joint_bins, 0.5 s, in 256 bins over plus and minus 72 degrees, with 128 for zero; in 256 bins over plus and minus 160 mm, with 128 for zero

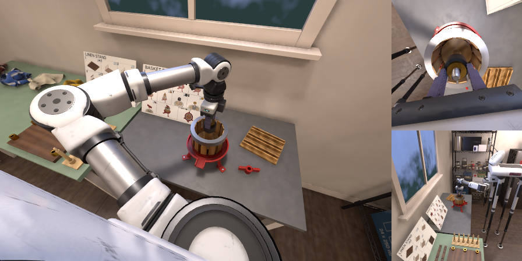R joints -76 106 84 119 73 88 52, 643 104 258, 0 0 -100, 100 -8 0, 44. Torso joints 683. Base. Camera 242 25 689, 60 21 -77, 33 -94 0

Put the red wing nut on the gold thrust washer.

128 130 124 126 124 131 128 124 128 128 128 128
